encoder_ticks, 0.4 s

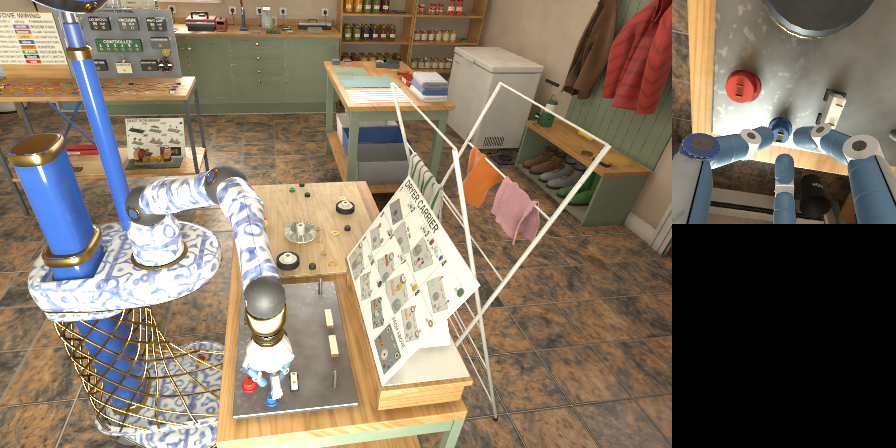R joints 32 60 -52 65 45 75 -62, 383 -492 65, 0 1 -100, 95 -31 0, 20, tips 0 -19 144, 15 9 144, -15 9 144. Torso joints 527. Base. Camera 410 -1040 837, 14 82 -56, 99 -15 4
2411,2729,1451,2785,2565,2905,1342,20,0,-19,144,15,9,144,-15,9,144,527,0,0,2048

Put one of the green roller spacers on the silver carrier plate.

2220,2595,1418,2977,2511,2867,1302,32,0,-24,146,20,12,146,-21,12,146,527,0,0,2048
